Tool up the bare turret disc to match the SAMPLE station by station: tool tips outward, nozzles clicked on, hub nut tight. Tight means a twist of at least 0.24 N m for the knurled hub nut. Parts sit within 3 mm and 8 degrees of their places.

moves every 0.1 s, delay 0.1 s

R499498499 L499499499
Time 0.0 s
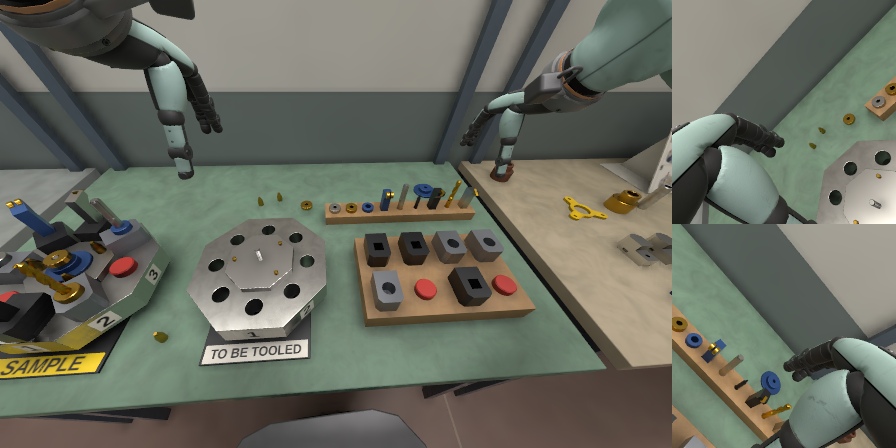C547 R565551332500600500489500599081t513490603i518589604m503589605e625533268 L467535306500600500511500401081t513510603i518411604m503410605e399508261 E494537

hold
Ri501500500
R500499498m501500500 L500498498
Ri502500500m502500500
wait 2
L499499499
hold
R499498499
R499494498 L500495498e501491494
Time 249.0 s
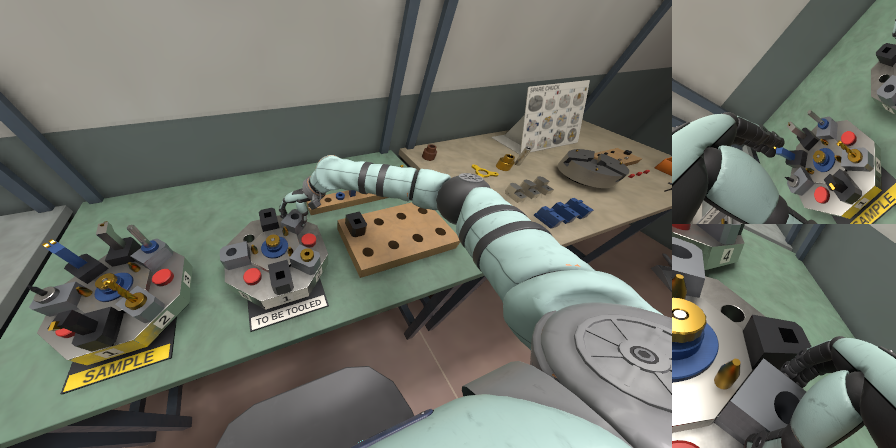C548 R475626361490598482410499544047t513508605i519568605m505568605e564572325 L406544257500600500533500406081t513510603i518411604m503410605e403517164 E481544

Rt500495499i500506500m500506500
Rt500493499i500508500m500508500
R501498499t500496500i500506500m500505500
Ri501501500
R501497499t500501501
R501491499
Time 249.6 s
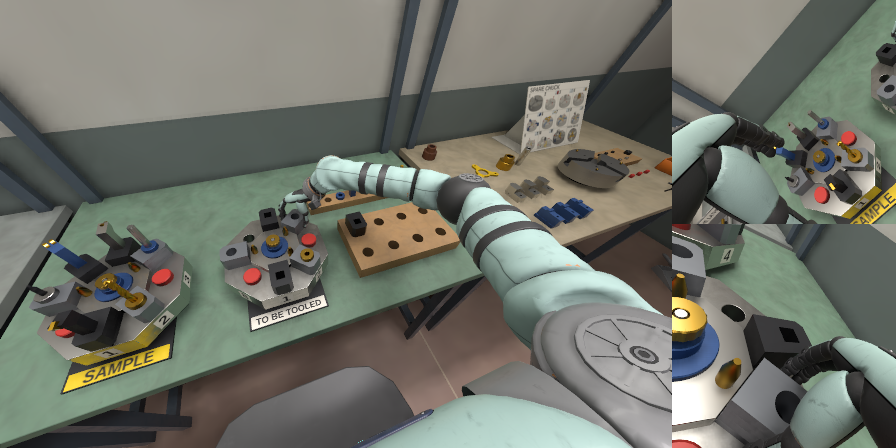C548 R475626360490598482410499544059t513503604i520575605m505575605e564572325 L406544257500600500533500406081t513510603i518411604m503410605e403517164 E481544

R501484499t500501500
R501473499e503482503
R501465499
R501469499
R501479499
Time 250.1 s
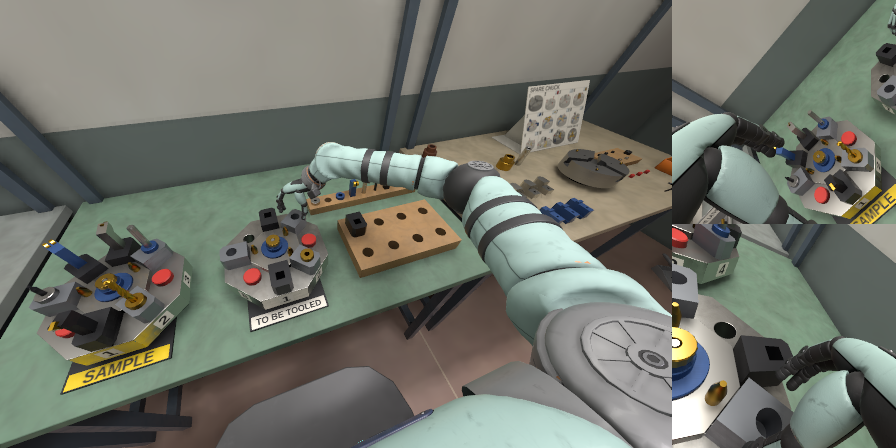C548 R475614360490598482410499544058t513504605i520574605m505575605e566563326 L406544257500600500533500406081t513510603i518411604m503410605e403517164 E481544

R501489499
hold
hold
hold
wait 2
B500498503
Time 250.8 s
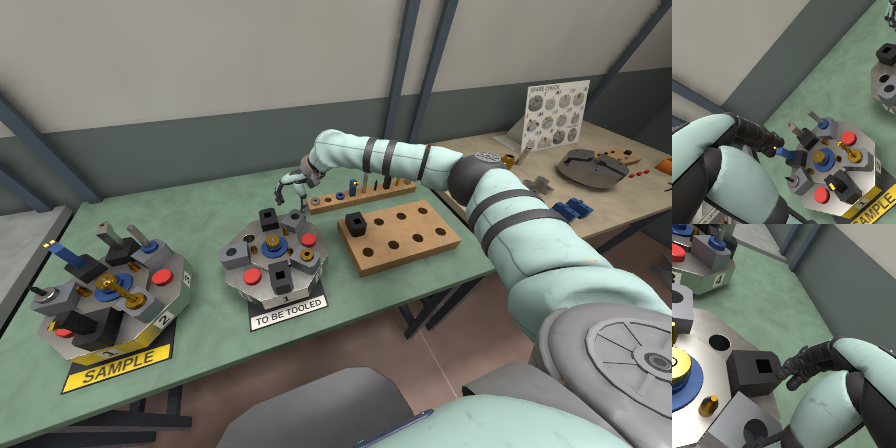C548 R475610360490598482410499544058t513504605i520574605m505575605e566562326 L406544257500600500533500406081t513510603i518411604m503410605e403517164 E481544

B498494513
B496487527
R503498499 B495480541
B494475553
B493471561
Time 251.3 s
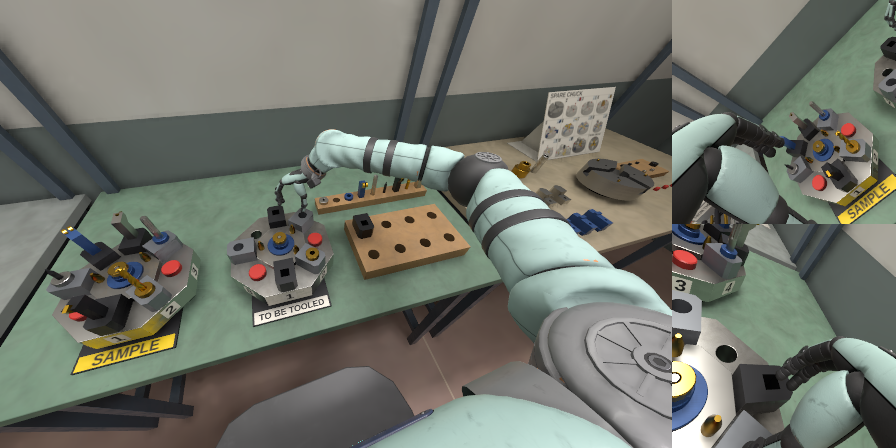C548 R476610360491598482410499544058t513504605i520574605m505575605e567562328 L407544257500600500533500406081t513510603i518411604m503410605e407516161 E481544

B492467567
B492466570
B492466571
B493468567
B493471561
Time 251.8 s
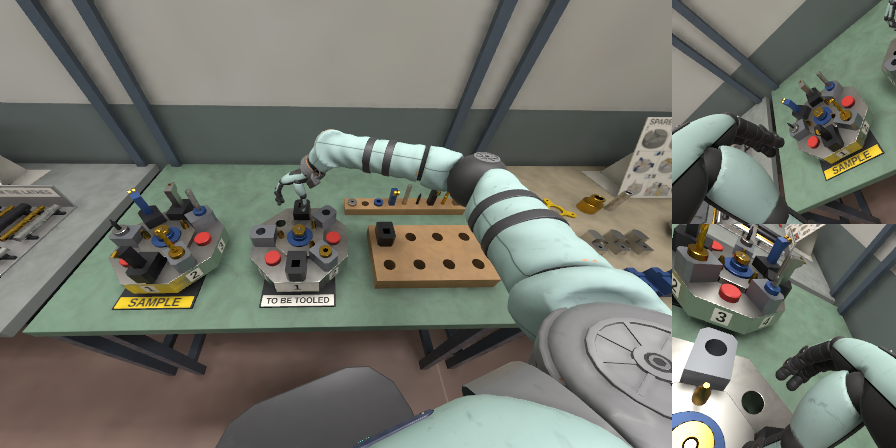C548 R475610361490598482410499543058t513504605i520574605m505575605e565562328 L406544257500600500533500406081t513510603i518411604m503410605e405517162 E481544

B494475552
B495481540
B497487526
B498494512
hold
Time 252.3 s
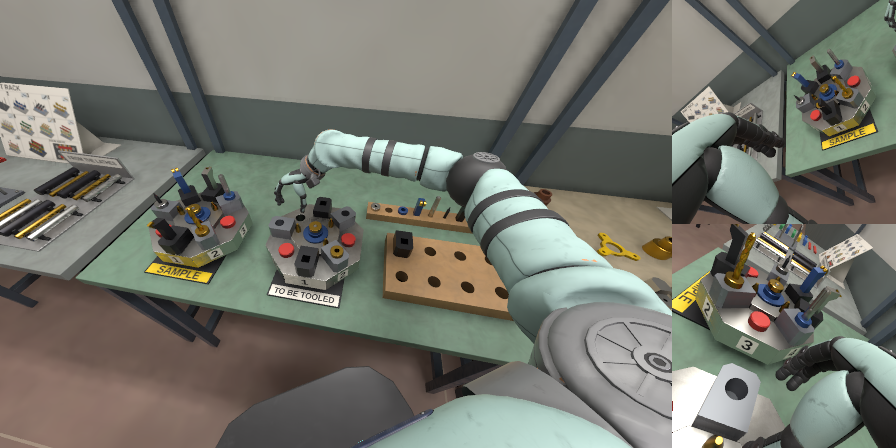C548 R475610361490598482410499544058t513504605i520574605m505575605e565562326 L406544257500600500533500406081t513510603i518411604m503410605e401517164 E481544

hold
hold
hold
hold
hold
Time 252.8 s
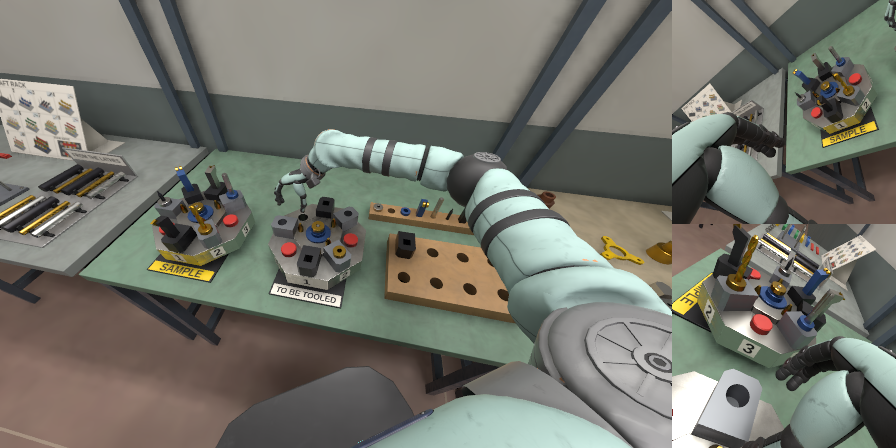C548 R475610360490598482410499544058t513504605i520574605m505575605e566562326 L406544257500600500533500406081t513510603i518411604m503410605e403517164 E481544

hold
hold
R505495498
R512492497501499500500
R524493495502497499500
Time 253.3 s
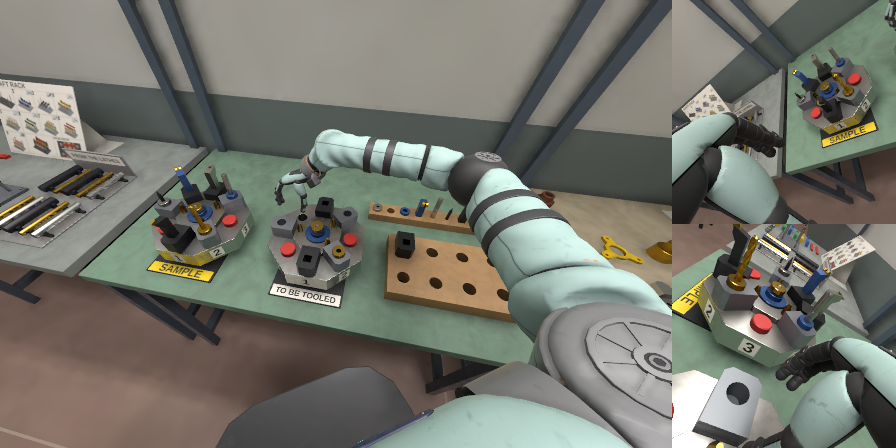C548 R477609360490598482410499543058t513504605i520574605m505575605e569561326 L406544257500600500533500406081t513510603i518411604m503410605e403517164 E481544

R537496493502496499500
R547500491502496499500
R552502490503495498500
R554504489503495498500
R554505489503495498500
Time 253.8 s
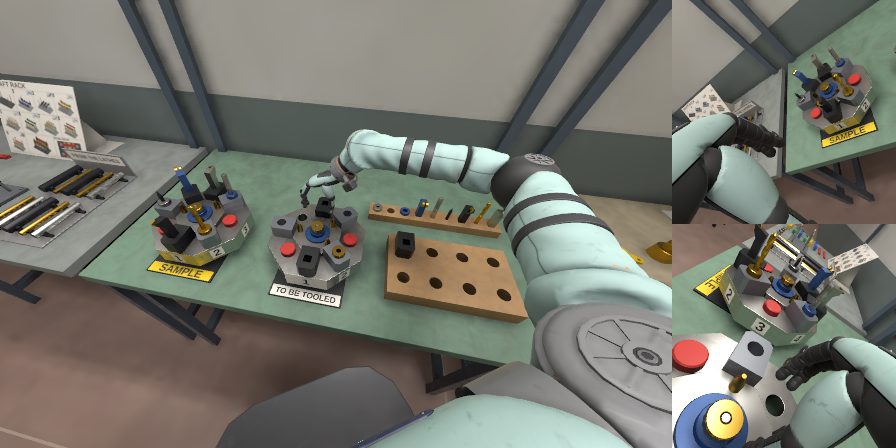C548 R500609356494599487407499536058t513504605i520574605m505575605e591560319 L406544257500600500533500406081t513510603i518411604m503410605e402517164 E481544

R554507489503495498500
R554508490503495498500
R553509490503494498500
R553510489503494498500
R553511489503495499500
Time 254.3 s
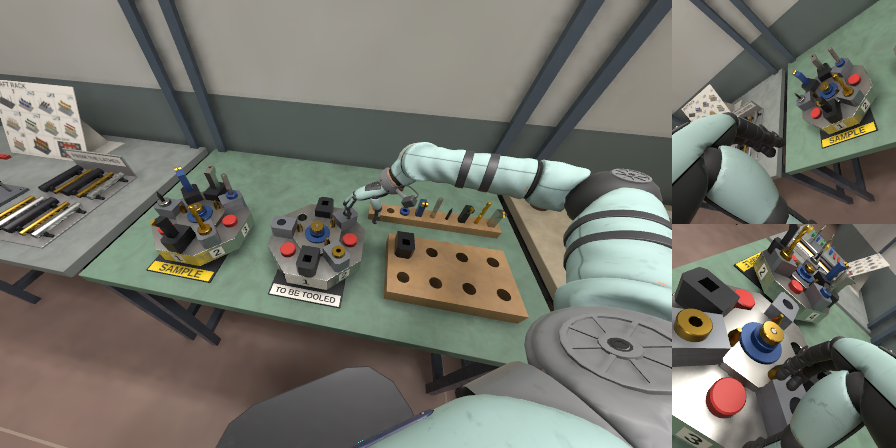C548 R529614351498600494404499527058t513504605i520574605m505575605e612557304 L406544257500600500533500406081t513510603i518411604m503410605e402517164 E481544

R552512490503495499500e524485473
R547512491503496499500e517487478
R539512493502497499500
R526510495501497499500
R514508496501498499500
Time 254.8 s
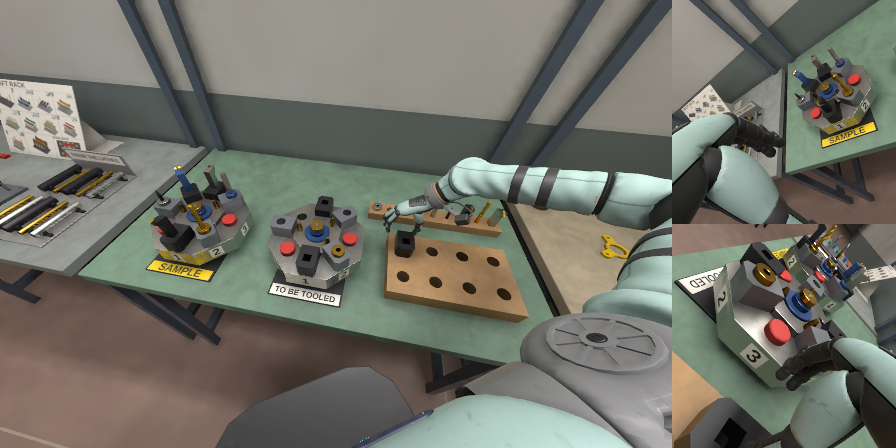C548 R554620347499600499402499519058t513504605i520574605m505575605e621551292 L406543257500600500533500406081t513510603i518411604m503410605e402516164 E481544

R505504498
R501500499
hold
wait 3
R499498499
R499499499
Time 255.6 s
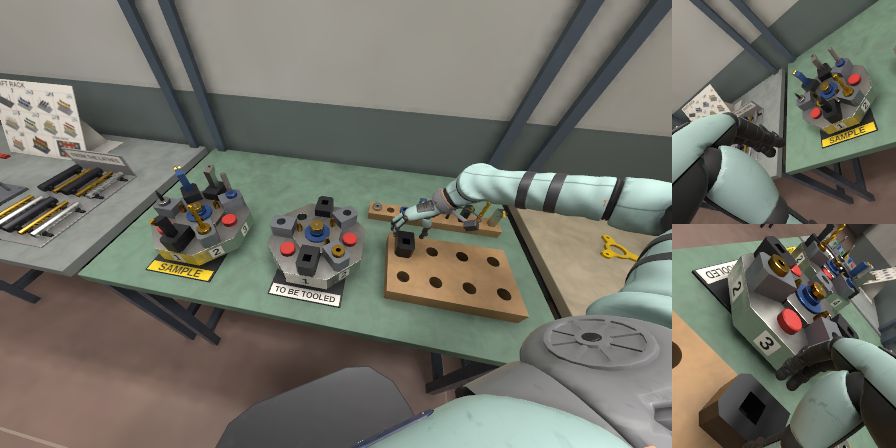C548 R556622346500600500402500518058t513504605i520574605m505575605e622551292 L406543257500600500533500406081t513510603i518411604m503410605e402516164 E481544

R499499499
hold
hold
R500503499
R500508498
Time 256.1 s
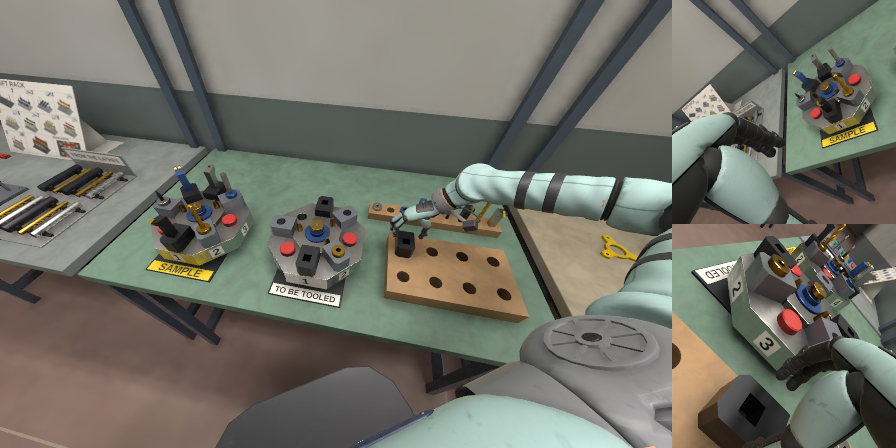C548 R556623346500600500402500518058t513504605i520574605m505575605e621552292 L406543257500600500533500406081t513510603i518411604m503410605e402516164 E481544

R500513499
R500516499
R500514499
R500509499
hold
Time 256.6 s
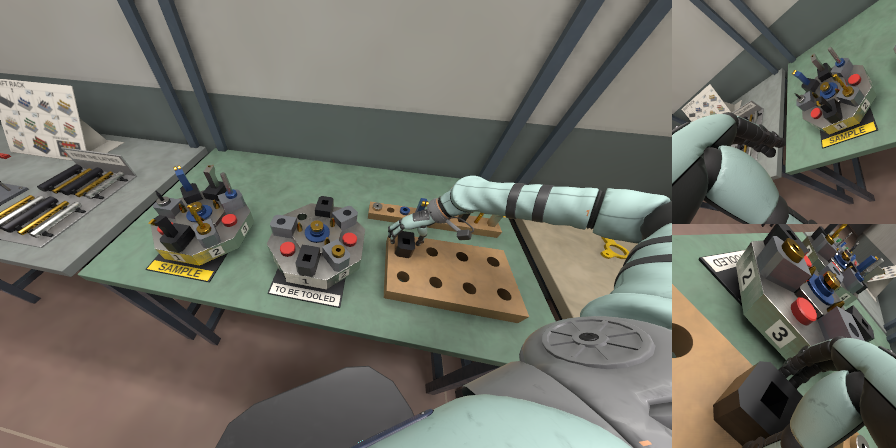C548 R556631346500600500402500518058t513504605i520574605m505575605e621557293 L406543257500600500533500406081t513510603i518411604m503410605e402516164 E481544

R500499499
hold
Rt500505500i500495500m500495500
hold
Ri500495500m500495500
Rt500504500i500495500m500495500
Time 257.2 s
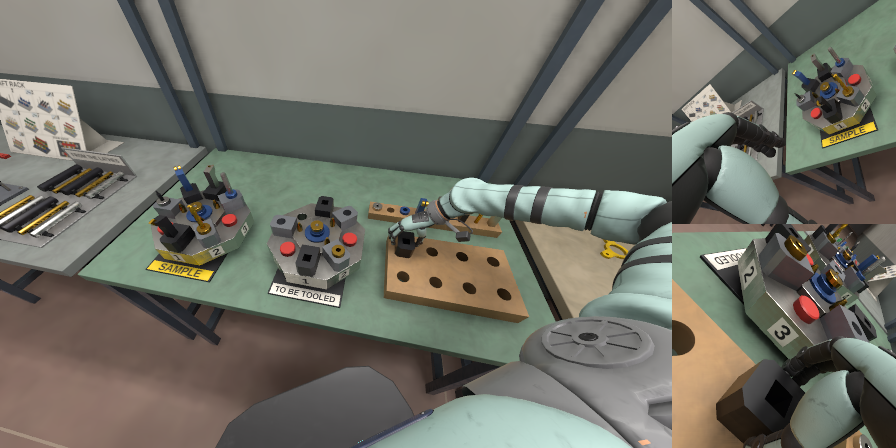C548 R556631346500600500402500518049t513508605i520569605m505570605e621557293 L406543257500600500533500406081t513510603i518411604m503410605e402516164 E481544

Rt500504500i500495500m500495500
Rt500504500i500498500m500495500
Rt500506499i499497499m500497499
Rt501520497i499490499m500491498
Rt502533491i498484497m500485495
Rt503536489i498482496m500483494
Rt503537488i498480496m500481494
R500494499
R500488499
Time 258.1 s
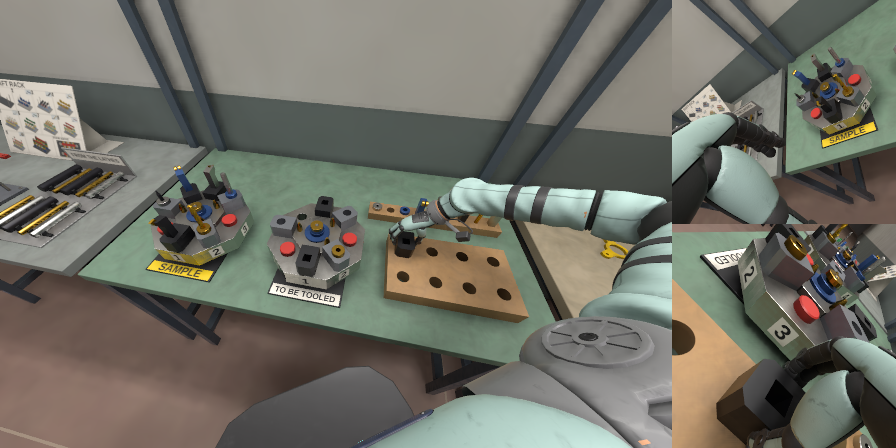C548 R556631346500600500402500518042t513512604i520566605m505567605e621557293 L406543257500600500533500406081t513510603i518411604m503410605e402516164 E481544

R499478499
R499467499
R498459498500501500500
R496459499500503500500
R490464501500508500500
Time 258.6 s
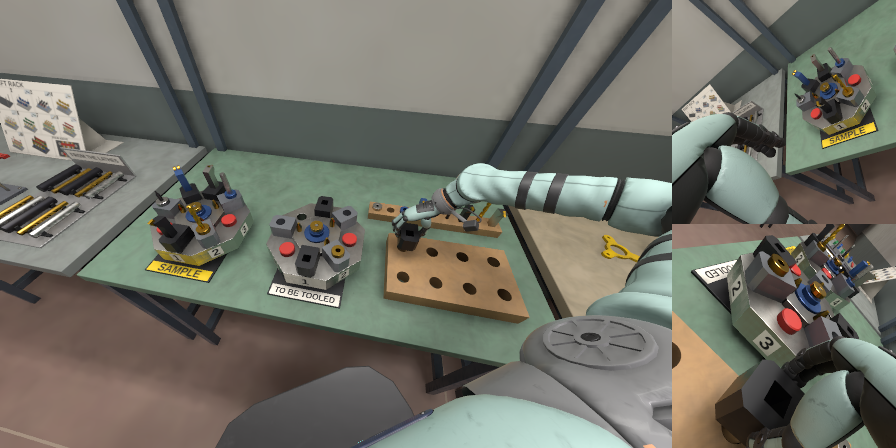C548 R556618346500600500402500520042t513512605i520566605m506566605e622548290 L406543257500600500533500406081t513510603i518411604m503410605e402516163 E481544

R480468505500516500500
R473471508500523500500
R469474509500526500500
R466477509500528500500
R466480508501529500500
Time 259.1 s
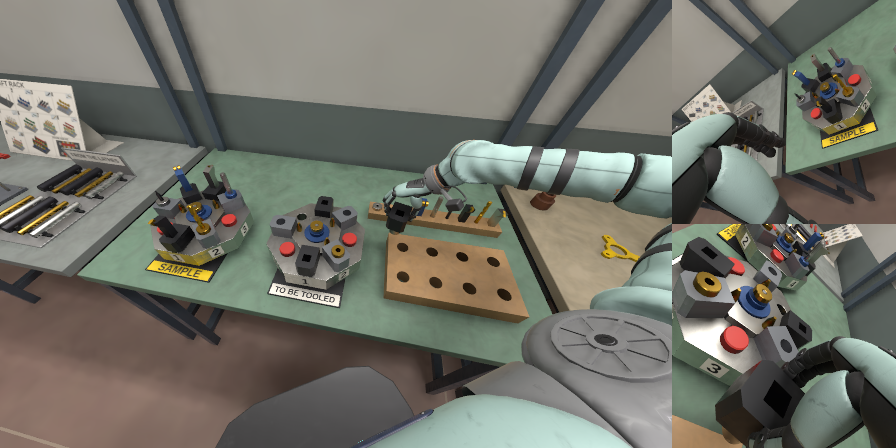C548 R543604350500600499416501555042t513512605i520566605m506566605e618546295 L406543257500600500533500406081t513510603i518411604m503410605e402516163 E481544

R466481508501529500500
R466483509501529500500
R466484510501529500500
R466486510501529500500
R466487509501529500500
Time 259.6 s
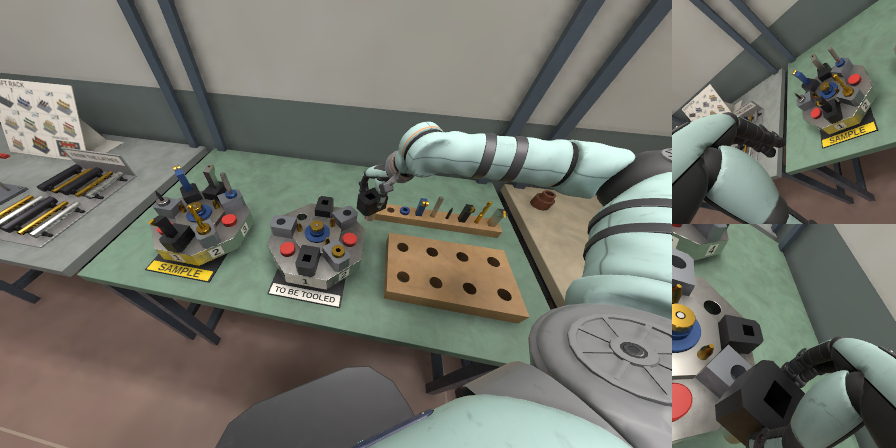C548 R525597356500600499458501591042t513512605i520566605m506566605e603550312 L406543257500600500533500406081t513510603i518411604m503410605e402516163 E481544

R466488509501529500500
R467490509501529500500
R467492508501529499500
R467494508501529499500
R467495509501529499500
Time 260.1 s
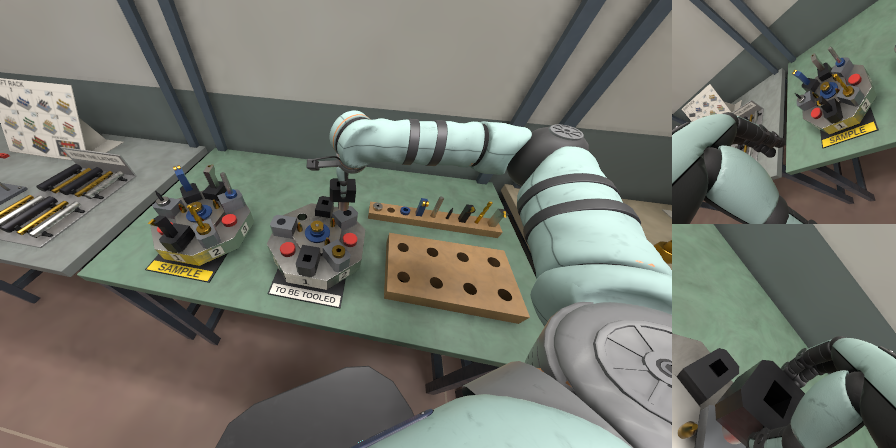C548 R507595362500600499514501599042t513512605i520566605m506566605e574547324 L406543257500600500533500406081t513510603i518411604m503410605e403516163 E481544

R467498509501529499500t505537488m499481494
R467501509501529500500
R468505509500529500500
R468511509500528500500
R472518507501525500500
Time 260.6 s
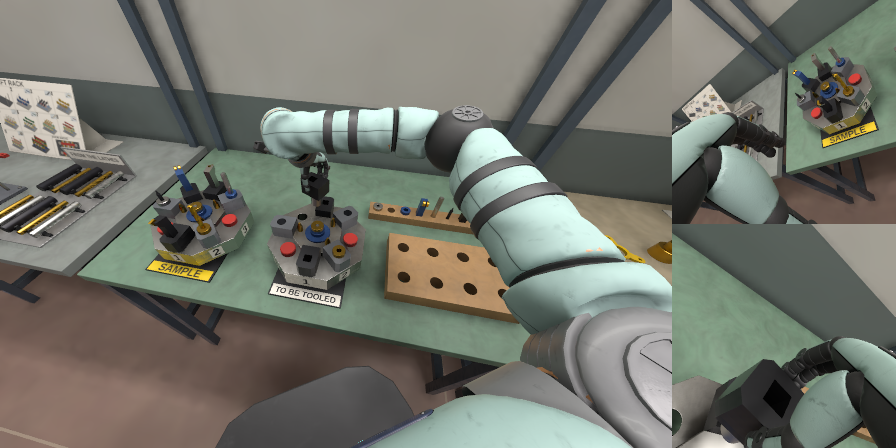C548 R488598368500600499564501576042t514511605i520566605m505566605e540546324 L406543257500600500533500406081t513510603i518411604m503410605e403516163 E481544

R479525505501520500500
R488525503501512500500
R496519500501506500500t501537487m499482494
R501509499
R502501498
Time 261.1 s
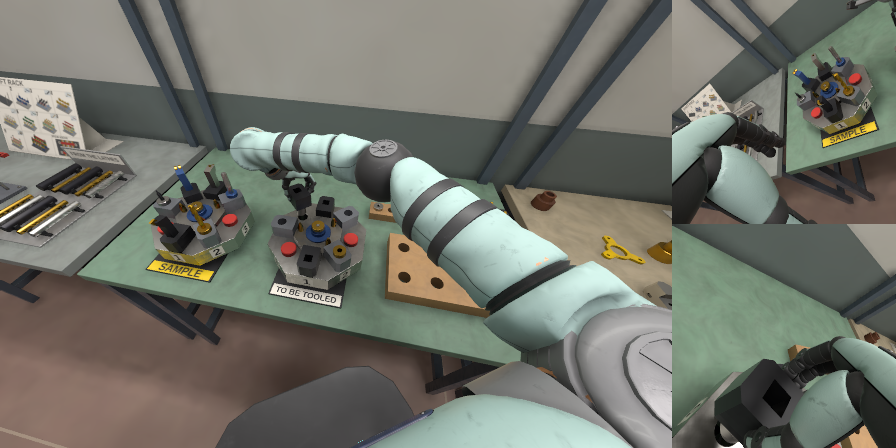C548 R480612371500600500583500556042t515511605i520566605m505565605e523555318 L406543257500600500533500406081t513510603i518411604m503410605e404516163 E481544

hold
hold
hold
hold
hold
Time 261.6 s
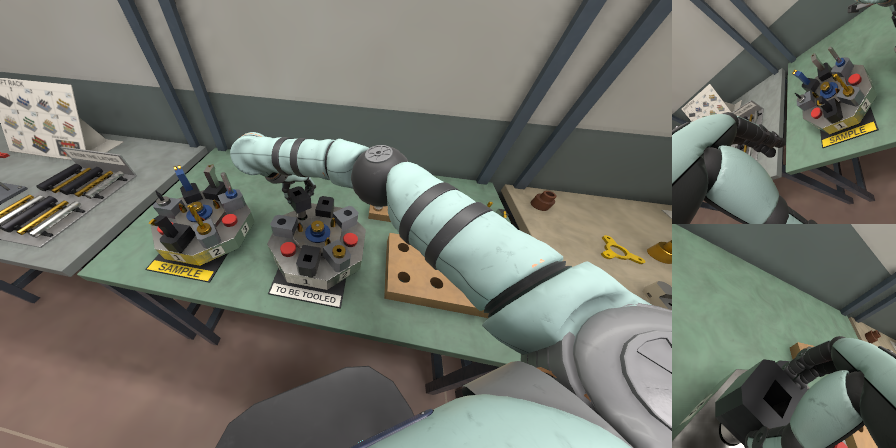C548 R479613371500600500582500557042t514512605i519566605m505566605e523556318 L406543257500600500533500406081t513510603i518411604m503410605e403516163 E481544

R504495498
hold
R503494498
R502494498
Rt501537488i499481496
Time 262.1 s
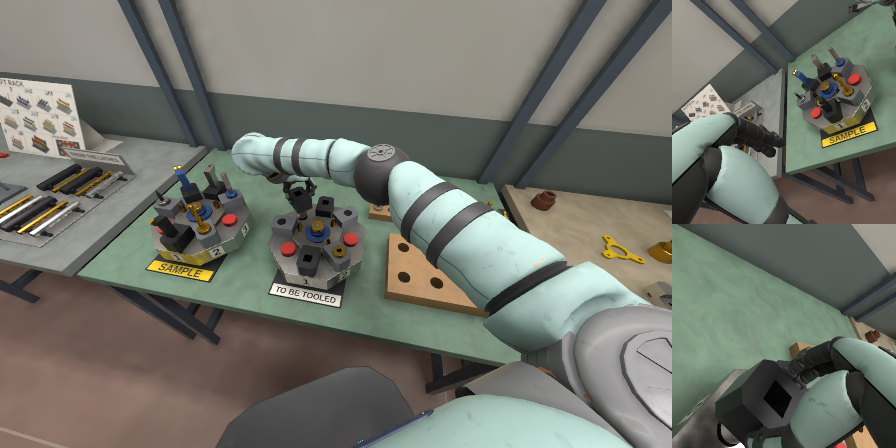C548 R480613371500600500582500557042t514512605i519566605m505566605e524555318 L406543257500600500533500406081t513510603i518411604m503410605e403516163 E481544

hold
R502496498500498500500
R502498498500496500500
R502499498
R502500498
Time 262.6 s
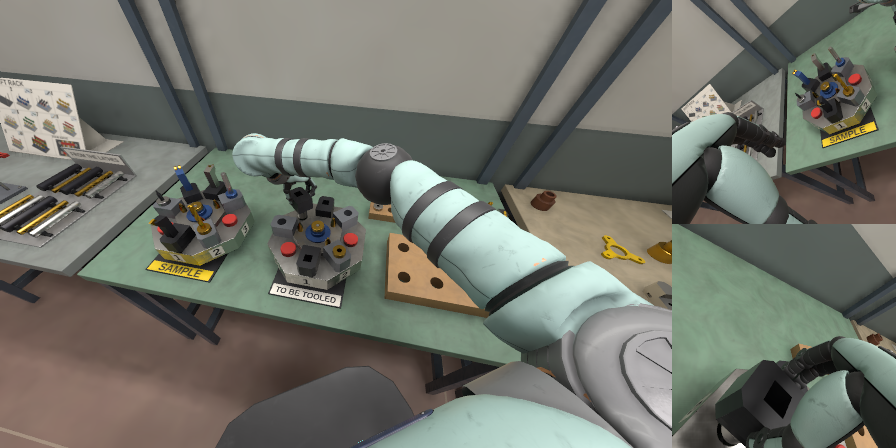C548 R480614371500600500580500559042t513512605i520566605m505566606e525556319 L406543257500600500533500406081t513510603i518411604m503410605e403516163 E481544

R502502498500500500500
R501504498
R501507498
R502509499
R502511499
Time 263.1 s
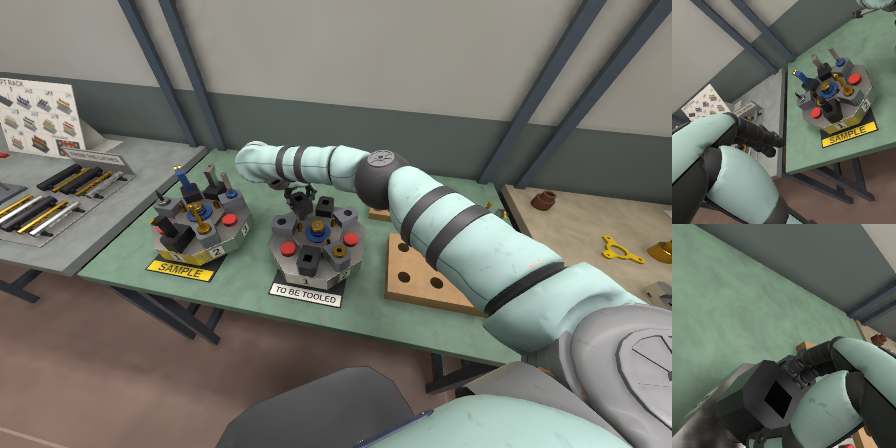C548 R480619371500600500580500559042t513512605i520566605m505566606e524560318 L406543257500600500533500406081t513510603i518411604m503410605e403516163 E481544

R502511498
R502508497
R501502498
hold
hold
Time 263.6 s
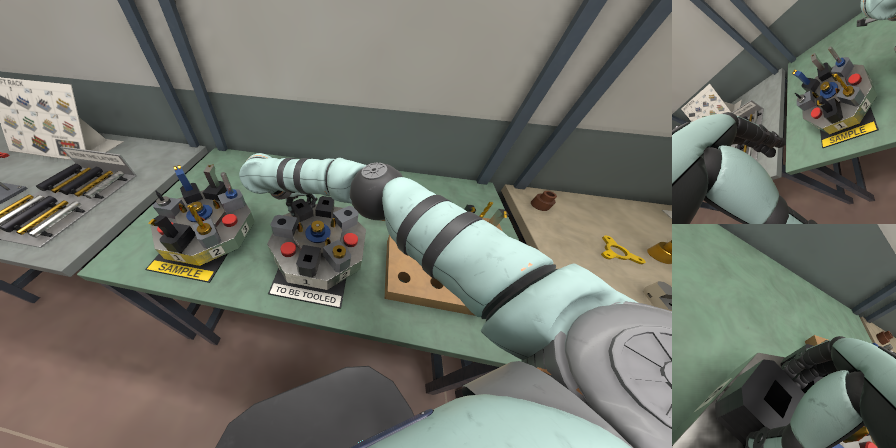C548 R480625371500600500580500559042t513512605i520566605m505566606e523563317 L406543257500600500533500406081t513510603i518411604m503410605e403516163 E481544

hold
R502499498t500530492i499485497m500485495
Rt500512499i500494500m500494499
R502499498t500499500i500501500m500501500
Rt500499500i500501500
Rt500499500i500502500m500502500
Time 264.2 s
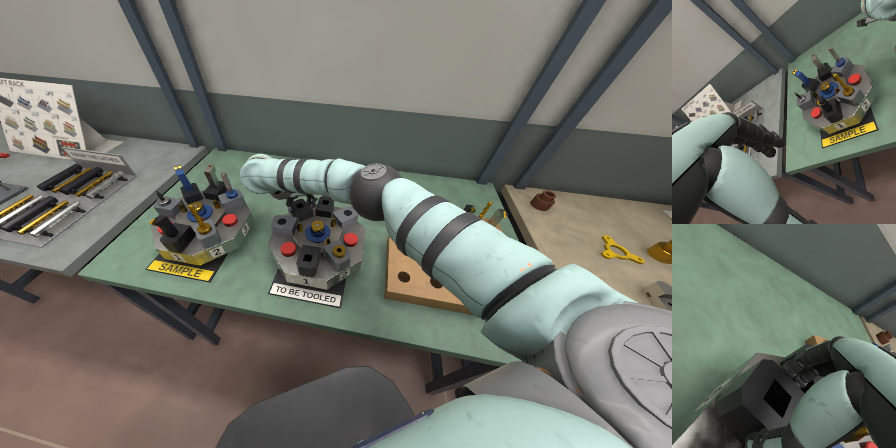C548 R480625371500600500580500559045t514510605i520567606m505567606e522563317 L406544257500600500533500406081t513510603i518411604m503410605e403516163 E481544

Rt500498500i500502500m500502500
Rt500495499i500505500m500505500
Rt499492499i499509499m500509499
Rt499495500i500506500m500506500
Rt499498500i500502500m500502500
Rt500501500i500498500m500499500
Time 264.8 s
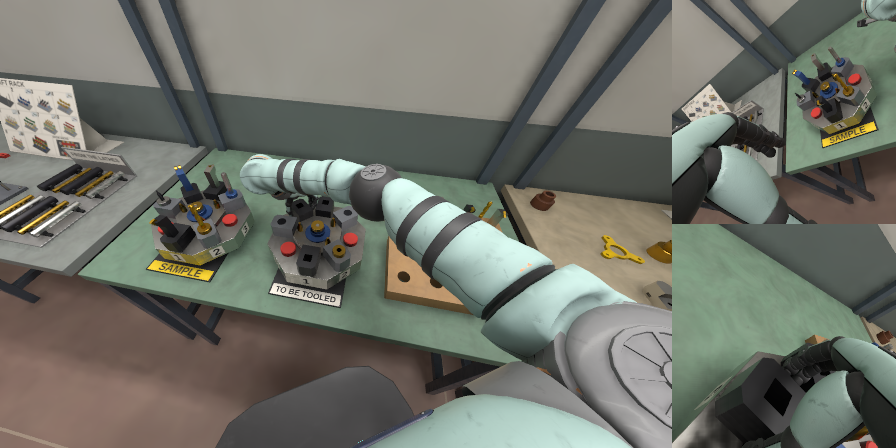C548 R480625371500600500580500559061t513503604i520576605m505576605e522563317 L406543257500600500533500406081t513510603i518411604m503410605e403516164 E481544

R502492499
R502485499t500501500
R506476501500499500500
R511468503500497500500t500503500i500498500m500498500
R524469507500494500500t500506500i500495500m500495500
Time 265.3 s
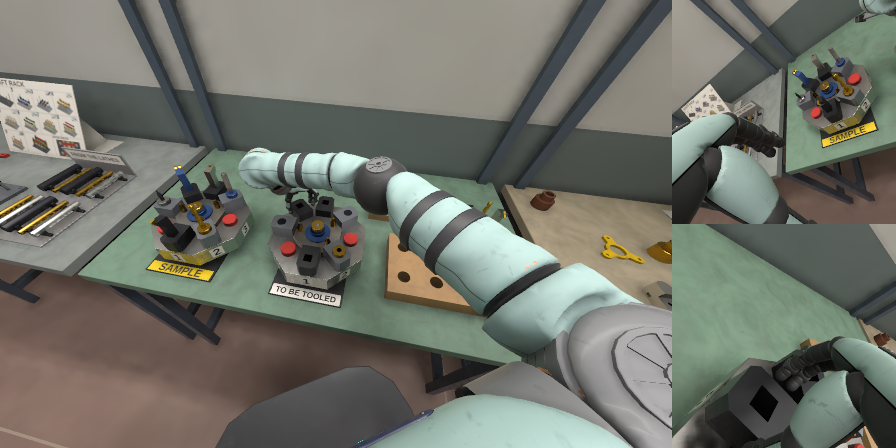C548 R482617371500600500580500561058t513504604i520574605m505575605e528557321 L406544257500600500533500406081t513510603i518411604m503410605e403516164 E481544

R537475511499490500500i500495500
R547485514499488500500t500506500i500495500m500495500
R552495516500487500500i500498500m500498500
R553502517500486500500t501514499i499493500m500493499
R553508516499486500500t500501500i500499500m500499500
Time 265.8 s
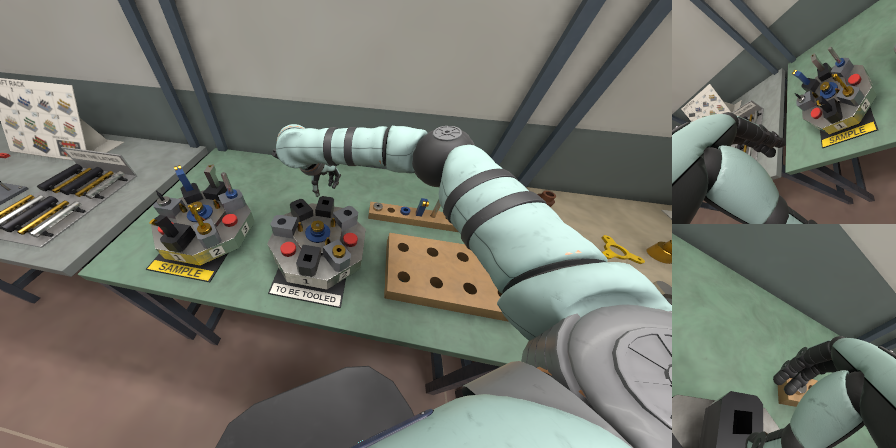C548 R504609379500600500565500576044t513512604i520568605m505569605e557552327 L406543257500600500533500406081t513510603i518411604m503410605e403516163 E481544

R552513516500486500500t500511499i500494500m500493499
R550518515500486500500t499495500i500502500m500501500
R548522514500487500500e540509490
R546525514500488500500i500503500e534509489
R540526512500489500500
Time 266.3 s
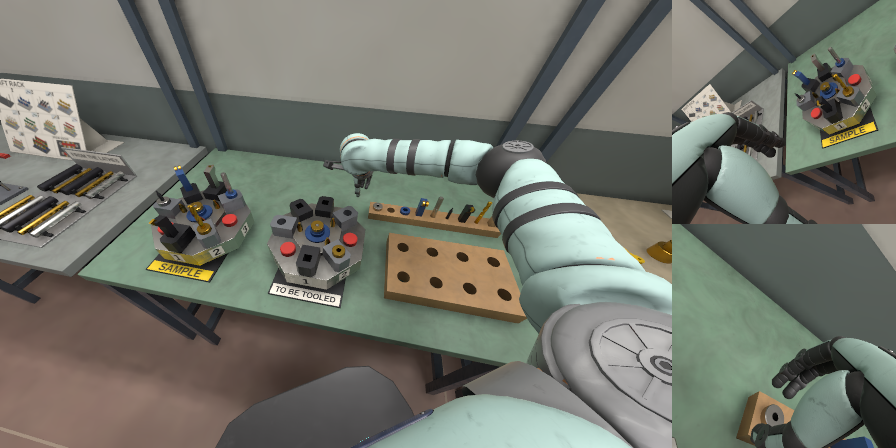C548 R531620388501600500542500591039t513514604i520566605m505566605e581558323 L406544257500600500533500406081t513510603i518411604m503410605e402517164 E481544

R532526509500491501500
R521519506501495501500
R513512504501497500500
R505506501
R501501499
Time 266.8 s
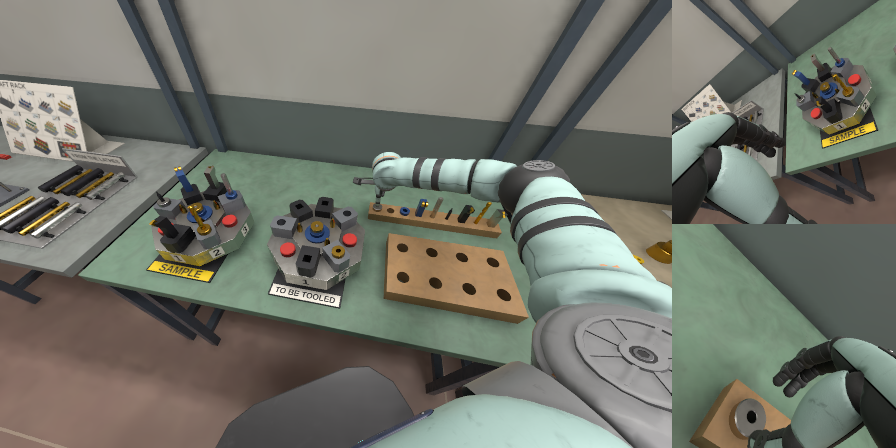C548 R544632392500600500531500595041t512513604i520566605m505566605e587563320 L406544257500600500533500406081t513510603i518411604m503410605e402517164 E481544

hold
hold
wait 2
R499498500
hold
hold
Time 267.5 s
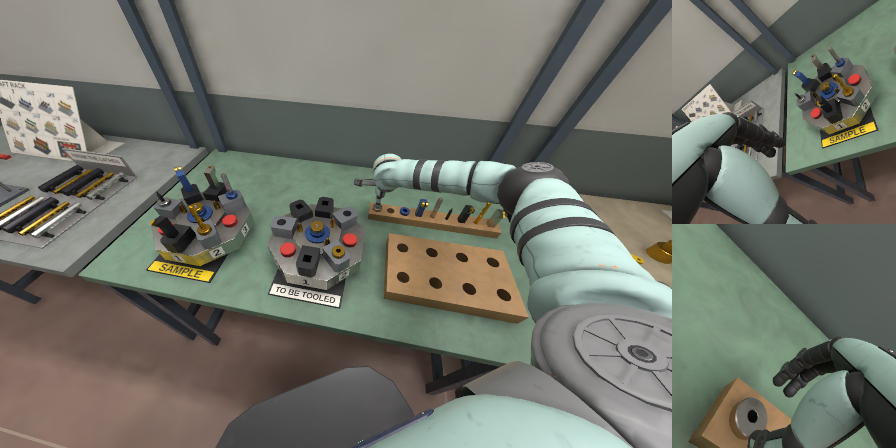C548 R544632393500600500531500595041t512513604i520566605m505566605e587563320 L406544257500600500533500406081t513510603i518411604m503410605e402517164 E481544

R500499499
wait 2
R500502499
R500506499
R500511499
R500515499
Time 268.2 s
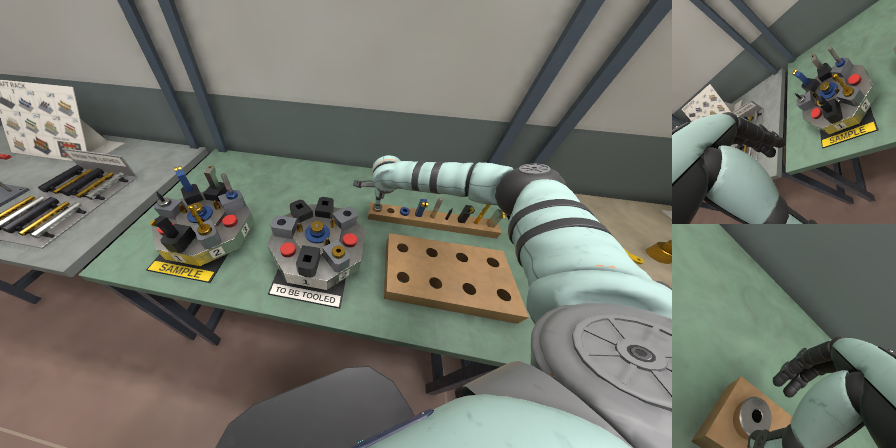C548 R544634393500600500531500595041t512512604i520566605m505566605e586565321 L406544257500600500533500406081t513510603i518411604m503410605e402517164 E481544

R501513499
R501508499
R500504499
hold
hold
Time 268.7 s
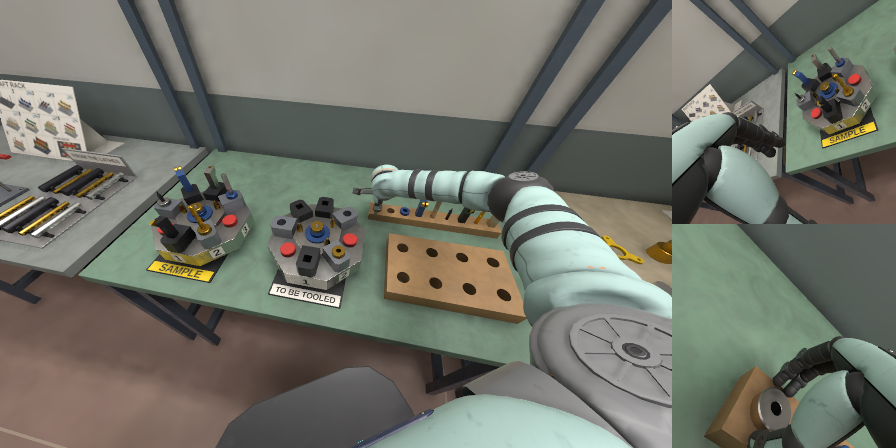C548 R543640393500600500531500595041t512512604i520567605m505566605e585568321 L406544257500600500533500406081t513510603i518411604m503410605e402517164 E481544

Rt500503500i500498500m500498500
Rt500505500i500495500m500496500
Ri500499500m500496500
Rt500504500m500501500
Rt500499500i500499500m501500500
Rt501505500i500496500m500498500
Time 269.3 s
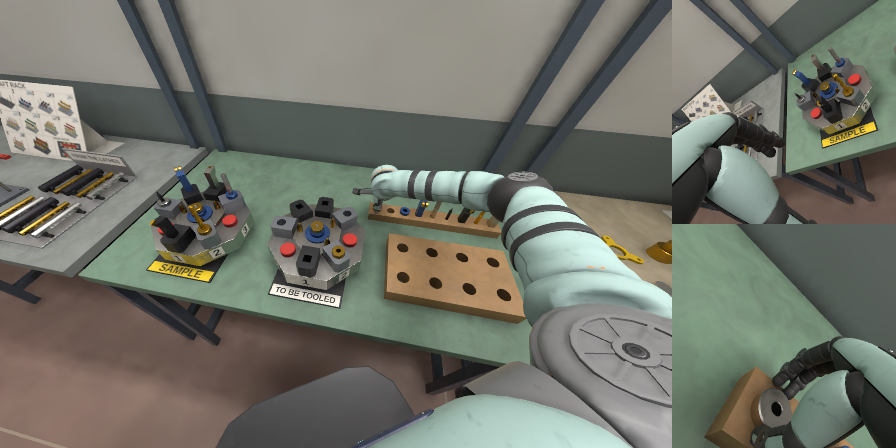C548 R543640393500600500531500595036t512517604i520566605m505565605e585568321 L406544257500600500533500406081t513510603i518411604m503410605e402517164 E481544

Ri500495499
hold
R501498499t500506499i500494499m500497499
R501497499t501507499i500496500m500496499
R501497500t500508498i500496500
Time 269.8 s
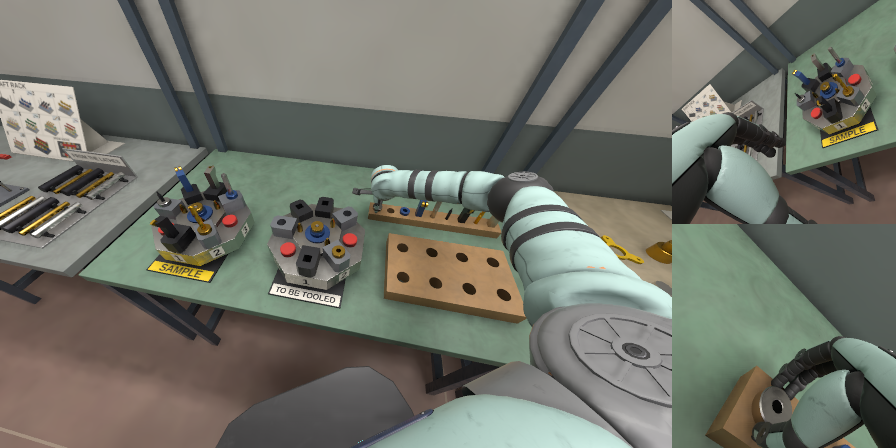C548 R544640393500600500531500595029t513519604i520561605m505562605e585568321 L406544257500600500533500406081t513510603i518411604m503410605e402517164 E481544

Rt501509498i499496500m500495499
Rt501511498i499496499m500495499
Rt501512497i499495499m500495499
Rt501513497m500494499
Rt501515496i500494499m500493498
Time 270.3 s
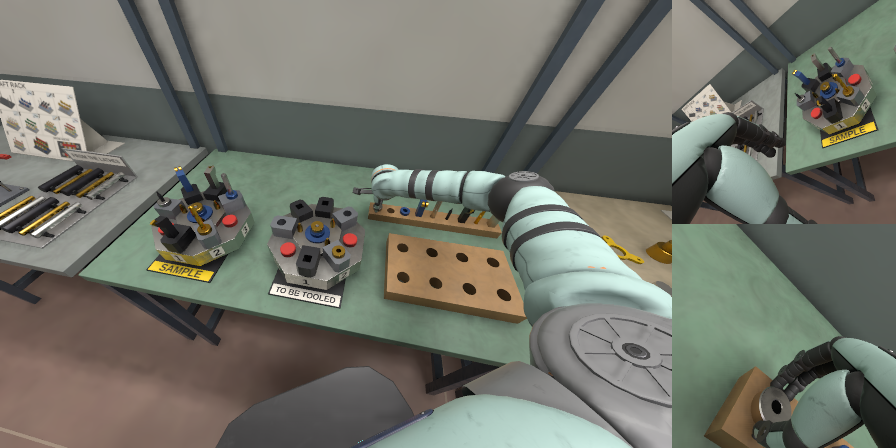C548 R544640393500600500531500595028t513520604i520560605m505560605e585568321 L406544257500600500533500406081t513510603i518411604m503410605e402517164 E481544

R500497499t501516496i500493499
R500491499m500493498
R500483499
R500474499
R498465498e504480501
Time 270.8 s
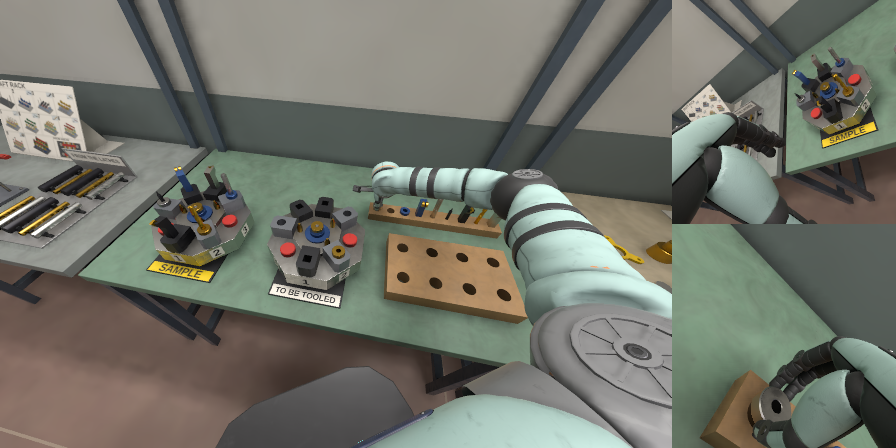C548 R543635392500600500531500595027t513521604i520559605m505560605e587564320 L406544257500600500533500406081t513510603i518411604m503410605e402517163 E481544

R490457494
R479451489
R467455483
R458463479
R451473476
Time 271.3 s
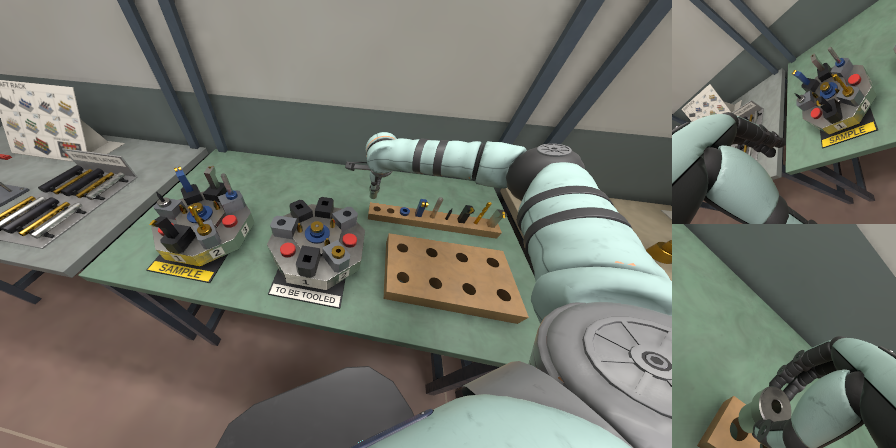C548 R532613387500600501531499595027t513521604i521560605m505560605e584553322 L406544257500600500533500406081t513510603i518411604m503410605e402517164 E481544

R448480474
R447485474e462491510
R446490473e460493508
R446494473e456496506
R446497473e454497503
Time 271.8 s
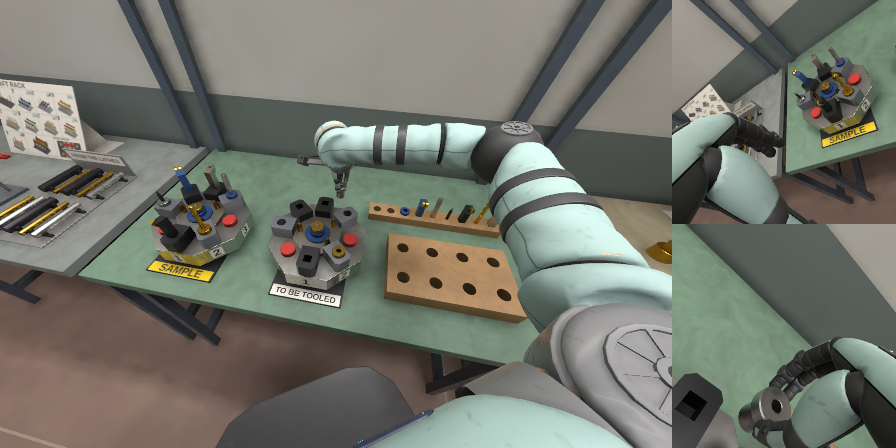C548 R503604373500600500531500595027t513521604i521559605m505560605e564549327 L406544257500600500533500406081t513510603i518411604m503410605e403516164 E481544

R447501473
R448503473
R452506475
R458508478
R470508484
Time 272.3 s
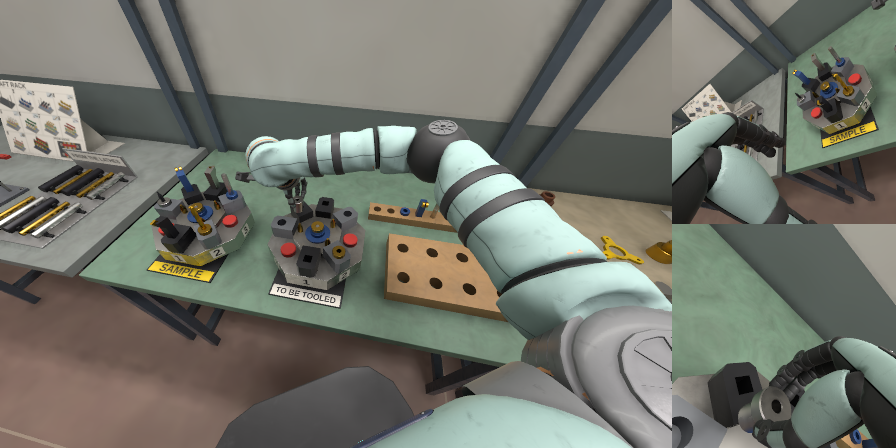C548 R474607359501600500531500595027t513521604i521560605m505560605e538551324 L406544257500600500533500406081t513510603i518411604m503410605e403517164 E481544

R484507491
R495504496
hold
hold
hold
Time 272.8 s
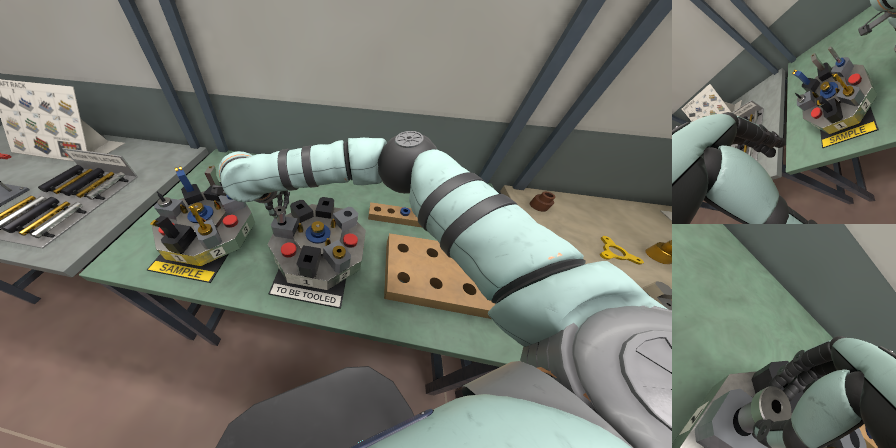C548 R467611356500600500531500595027t513521604i521560605m505560605e533552323 L406544257500600500533500406081t513510603i518411604m503410605e403517164 E481544

R501498499
hold
hold
R502498499
hold
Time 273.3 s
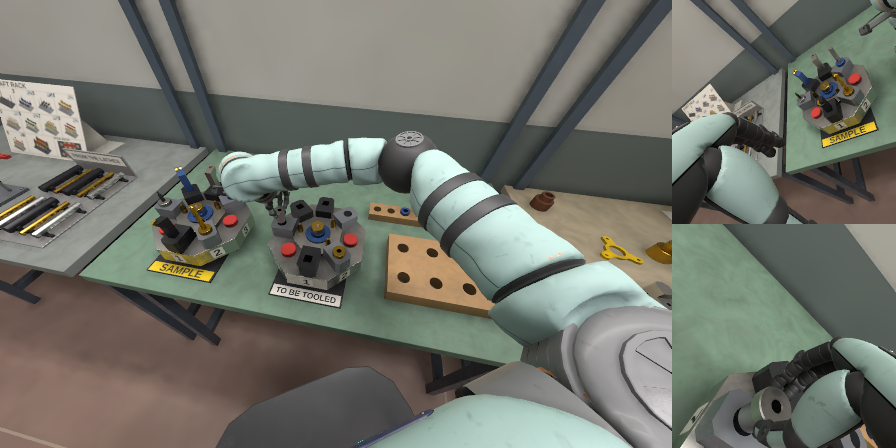C548 R467611356500600500531500595027t513521604i521559605m505560605e533552323 L406544257500600500533500406081t513510603i518411604m503410605e403517164 E481544

hold
hold
R501499499502500500500
R501501498503500499500
R501503498
R501504498
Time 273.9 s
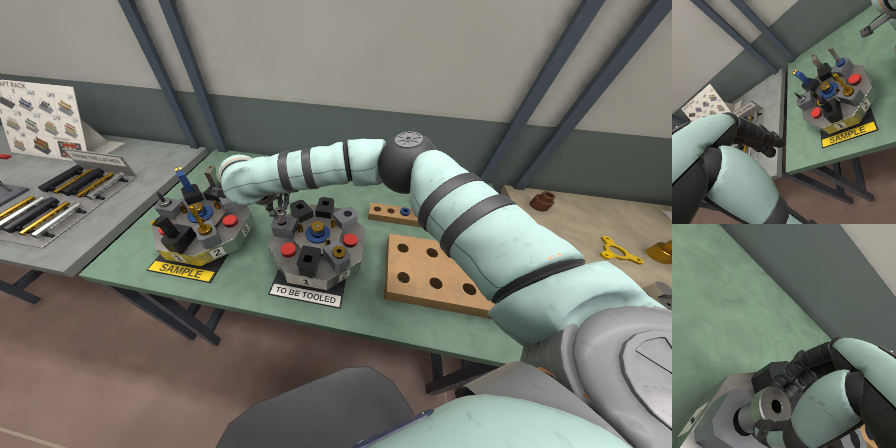C548 R467612356501600503531497595027t513521604i521559605m505560605e533553323 L406544257500600500533500406081t513510603i518411604m503410605e403517164 E481544

R502505499
R502507499
R501511499
R501513499
R502509499
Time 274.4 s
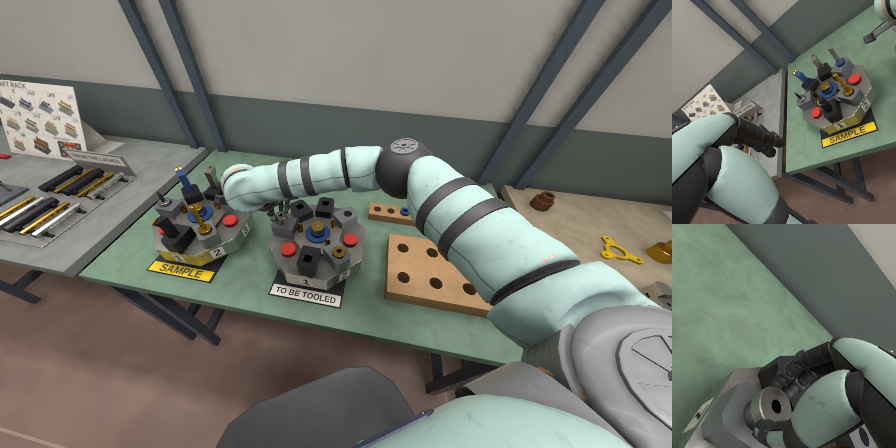C548 R467617356501600503531497595027t513521604i521559605m505560605e532557323 L406544257500600500533500406081t513510603i518411604m503410605e403517164 E481544

R502505499
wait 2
R501499500t501511497i499494498m500494498
Rt500504499i500498499m500498499
Rt500499500i500501500m500501500
Rt500499500i500502500m500502500
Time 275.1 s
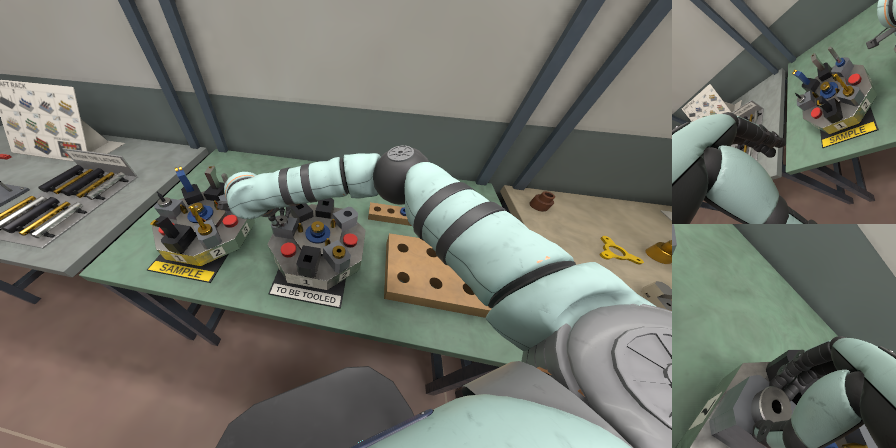C548 R467620356501600503531497595029t513519604i521560605m506561605e532558323 L406544257500600500533500406081t513510603i518411604m503410605e403517164 E481544

Rt500498500i500502500m500502500
Rt500498500i500503500m500503500
Rt500494500i500505500m500505500
Rm500504500
Rm500502500
hold
